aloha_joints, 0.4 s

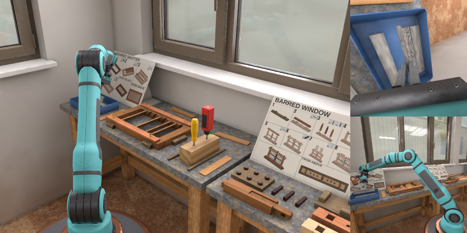R joints -13 32 75 22 94 -44, 841 266 89, -41 29 -87, -71 50 50, 6. Camera -942 -546 797, 90 17 -41, 18 -98 -1
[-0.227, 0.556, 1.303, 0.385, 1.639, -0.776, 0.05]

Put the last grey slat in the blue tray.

[-0.228, 0.580, 1.340, 0.381, 1.594, -0.802, 0.00]
